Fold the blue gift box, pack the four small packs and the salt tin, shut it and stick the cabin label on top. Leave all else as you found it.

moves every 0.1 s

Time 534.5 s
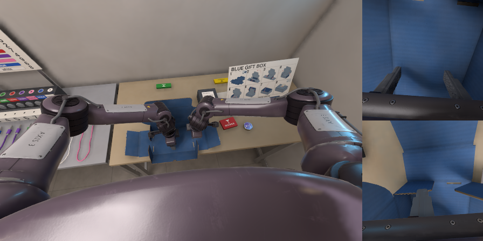C561 R516679329497596526510526404000e587581300 L488688317510600502488499599081e424579291

R500503499 L482455494499501508500
L476459488499501509500
L470466481499500509500
L464477474499500508500
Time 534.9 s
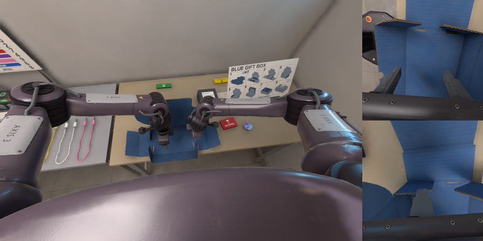C561 R516679329497596526510526404000e587581300 L477671311497600501489499599076e417569293

L460487468499500507500e477488493
L459493466500500508500
L462496468500500507500
L474507477500500505500
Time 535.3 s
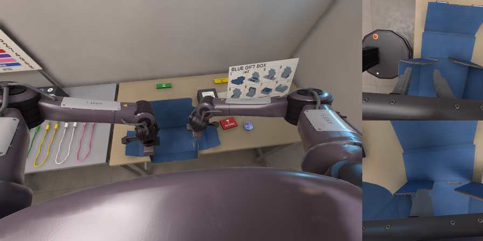C561 R517679329498596526510527404000e587581300 L462668299488599501489498599040e407565289

L485516489
L492513507
L496505525
L497503534
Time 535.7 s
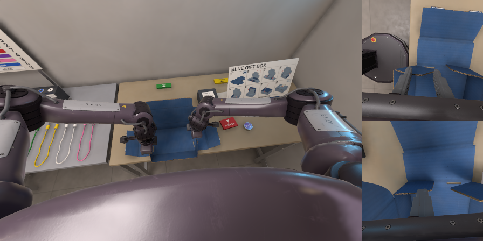C561 R517679330498596526510527404000e587581301 L457673303486599501489498599041e406566288

L496507536e510498506
L496512531
L498513523
L499511513
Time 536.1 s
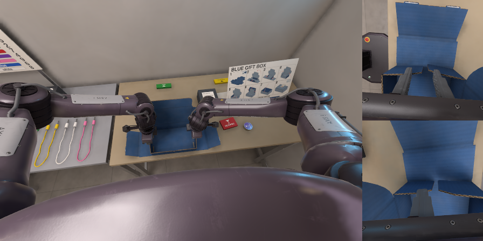C561 R516679330498596526510526404000e587581300 L456676315486599500489498599040e410567290

L501509505
L503507501
L507505499
L511504498
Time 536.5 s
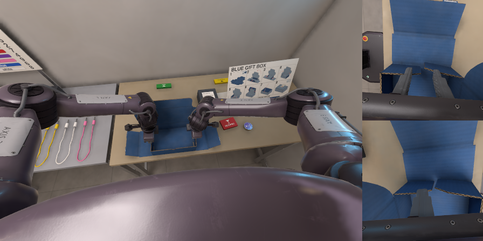C561 R517679329498596526510527404000e587581300 L458678317486599501489498599040e412568291

L512505497
L509507497500500500500
L505508497
L502509498
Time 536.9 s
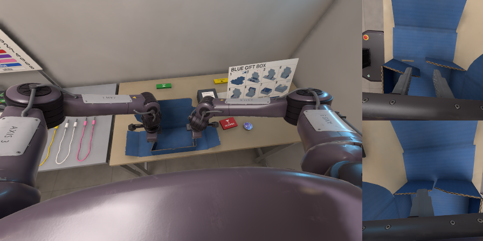C561 R516679330497596527510527404000e587581301 L461678318486599500489498599040e415569292

hold
hold
R502499496
R506496494498500500500
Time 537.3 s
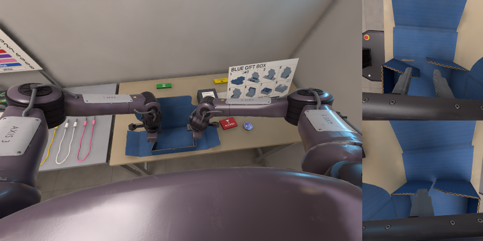C561 R517679329498597526510526404000e587581301 L461679318486599499489499599041e415569292

R516499492493499499500
R524506491489499499500
R516517494492499499500
R502524498e492507501
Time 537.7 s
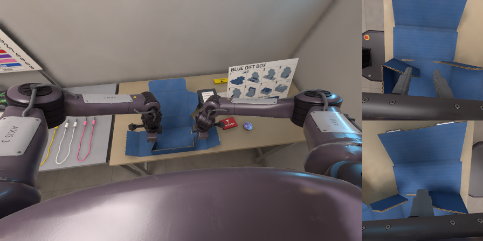C561 R524682326498599516512516402000e591581299 L461678318486599499489499599040e415569292

R487518498e484508505
R480505498
R486496498
R493491499500500501500
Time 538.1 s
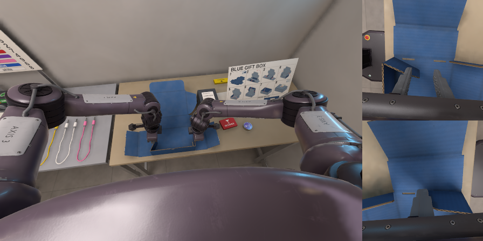C561 R520686326499599515512515402000e585583300 L461679317486599499489500599041e415569292

R504480501500502502500
R512472503500506504500
R517480504499515509500
R517492504498524515500
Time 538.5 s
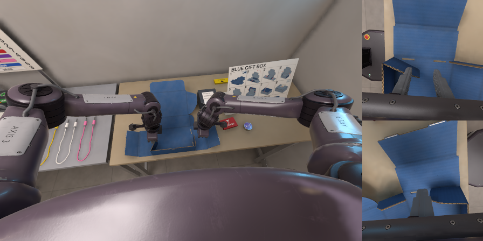C561 R525677327492598515494515401000e595579297 L461679318486599499489499599041e415569292

R521498505497529518500
R526499507498530519500
R529499508498530519500
R529499509498530518500e528489470
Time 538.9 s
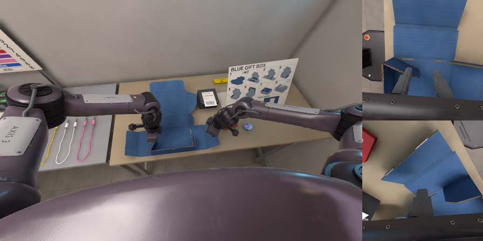C561 R537677331472594520448503415000e610576283 L461679318486599499489499599041e415569292

R528499509498529518500e523488473
R527500509498529518500
R524500508498530519500
R521501507498530519500
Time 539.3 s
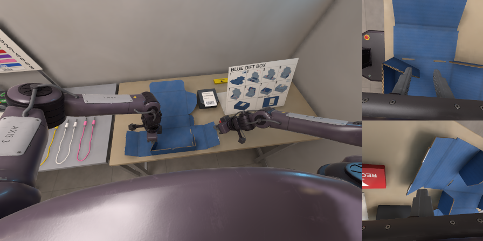C561 R548677334459585532418481446000e619572271 L461679318486599499489499599041e415569292

R520505507497528519500
R520509507496527519500
R516516505494524520500
R509520503493520520500
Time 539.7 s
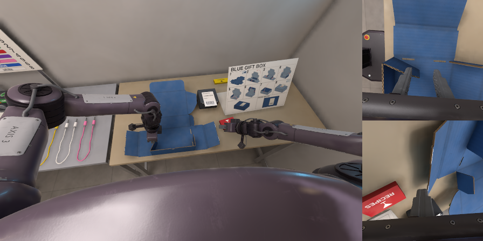C561 R556683337450575544414452483000e621573266 L461679318486599499489499599041e414569292

R503514501496512512500
R501504500499504504500
R499499500
hold
hold
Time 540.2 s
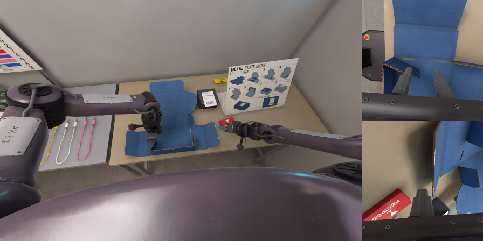C561 R557685338447572546417445490000e620576266 L461679318486599499489499599041e414569292

hold
R498500500
hold
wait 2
R492510499
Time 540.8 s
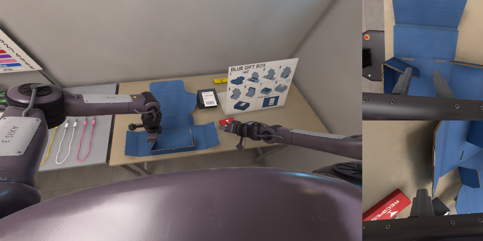C561 R556685338447572546417445490000e620577266 L461679318486599499489499599041e414569292

R484519499
R477518498
R475510498e489514510
R472504497
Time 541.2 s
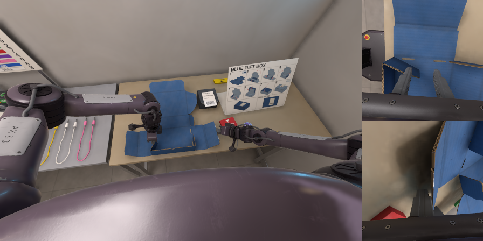C561 R549692337447572545417445490000e616583269 L461679318486599499489499599041e414569292

R472500497
R479496497
R486492497
R490486498
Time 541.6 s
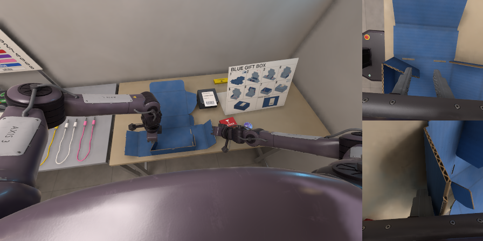C561 R539691336448572546417446490000e614585270 L461678318486599499489499599041e415569292

R490481498500499502540
R490479498499499506540
R491480498499500509540
R489483498499500511540
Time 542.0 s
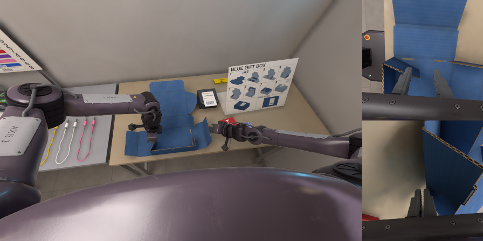C561 R536684336444570545420441490004e616582269 L460678318486599499489499599041e414569292

R487485498499500512535
R492491499499500508500
R497497500
hold
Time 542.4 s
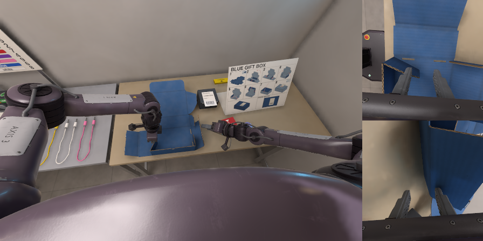C561 R533679335435562544428431492046e617581268 L461678318486599499489499599041e414569292

hold
R488496499500500502500
R477493498500500503500
R470493497500500498500e493505509
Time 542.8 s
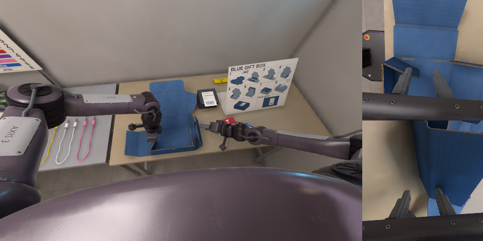C561 R528677335433560544430429491046e616583268 L460678318486599499489499599041e414569292

R469495496501500491500
R470497496502500486500 L499506500502499500500
R475501497502500483500 L499505500502498500500
R481505497502500482500 L497504500
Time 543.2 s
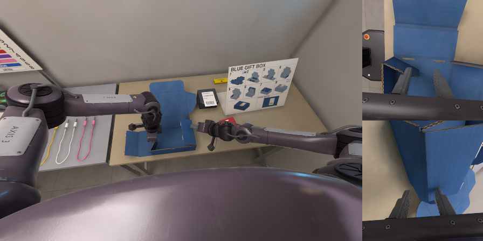C561 R517676334446570546418444490046e612586273 L460678318486599499488499599041e415569292

R483509495501499481494 L496504500
R488514494501499481500 L497504500
R491520493500499481500
R495524492499499483500 L499504501
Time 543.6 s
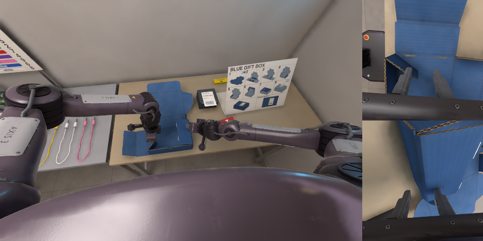C561 R512675336464579551407465489040e605590280 L459679318485599500488498599040e413569293

R499529493498498484494e480513513
R500532493497498485500
R503536493497498484494
R499501503500500501500 L498502502500500500500
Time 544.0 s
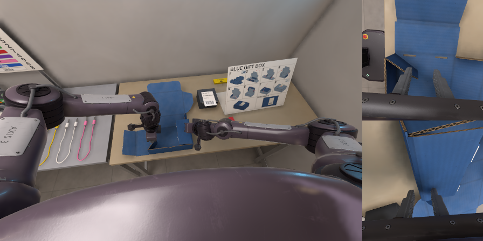C561 R511675336476581553403478488030e601592284 L459678319486599501488497599040e413569294

R501502503498500504505 L498502502
L500501501500500500500
hold
hold
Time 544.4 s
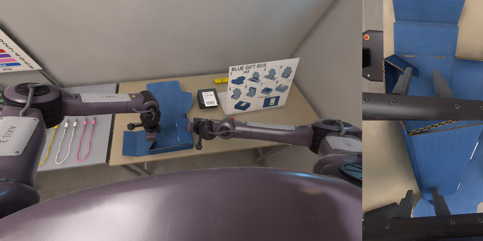C561 R512674335472580552404474489035e604590280 L460678318486599499488499599041e414568291

R499503496500500499506
L499502498
R499499497
R500487497
